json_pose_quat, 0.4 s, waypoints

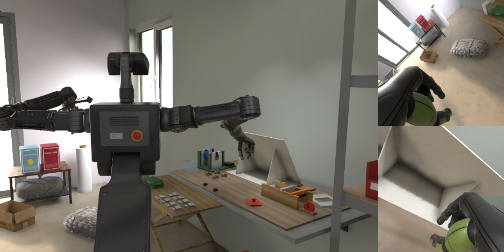R 271 -585 169, 1 -2 -100, 35 -94 2, 9, tips 15 30 125, 15 64 125, 6 43 74, -10 40 66, -21 39 59. L 330 330 308, 0 0 -100, -94 -34 0, 9, tips 15 -29 124, 15 -64 125, 7 -44 74, -10 -40 66, -22 -39 60. Base. Camera -1377 -175 571, 99 -7 -14, -7 -100 0
{"right": {"position": [0.271, -0.585, 0.169], "rotation": [0.011, 0.984, 0.179, 0.005], "gripper": 0.009, "thumb": [0.015, 0.030, 0.125], "index": [0.015, 0.064, 0.125], "middle": [0.006, 0.043, 0.074], "ring": [-0.010, 0.040, 0.066], "little": [-0.021, 0.039, 0.059]}, "left": {"position": [0.330, 0.330, 0.308], "rotation": [0.002, -0.817, 0.577, 0.000], "gripper": 0.009, "thumb": [0.015, -0.029, 0.124], "index": [0.015, -0.064, 0.125], "middle": [0.007, -0.044, 0.074], "ring": [-0.010, -0.040, 0.066], "little": [-0.022, -0.039, 0.060]}, "base": [0.000, 0.000, 0.000]}

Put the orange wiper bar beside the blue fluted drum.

{"right": {"position": [0.270, -0.587, 0.168], "rotation": [0.010, 0.984, 0.179, 0.006], "thumb": [0.015, 0.029, 0.124], "index": [0.015, 0.064, 0.126], "middle": [0.006, 0.044, 0.073], "ring": [-0.010, 0.040, 0.065], "little": [-0.021, 0.039, 0.060]}, "left": {"position": [0.329, 0.328, 0.309], "rotation": [0.003, -0.817, 0.576, -0.001], "thumb": [0.015, -0.030, 0.124], "little": [-0.022, -0.040, 0.059]}, "base": [0.003, 0.006, -0.032]}
